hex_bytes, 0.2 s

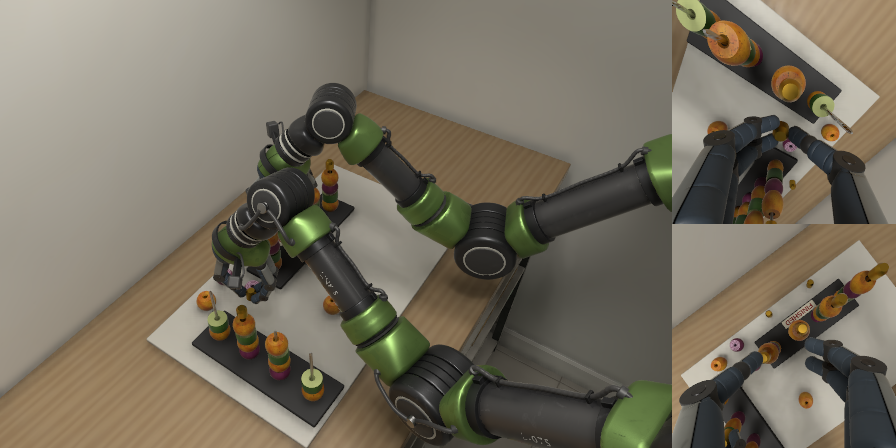R -103 698 760, -14 94 31, 91 0 42, 46, tips 0 -32 145, 12 31 147, -12 31 147. L -151 758 589, -1 100 1, -100 -1 10, 8, tips 0 12 145, 12 -13 146, -12 -13 147. Base. Camera 900, 0 71 70, 100 0 0

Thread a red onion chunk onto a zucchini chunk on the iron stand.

8135DB841800800800A2E80080080080080080080080080099670A67D81280F658FFF8007F47F480080080080080F7F3800800800
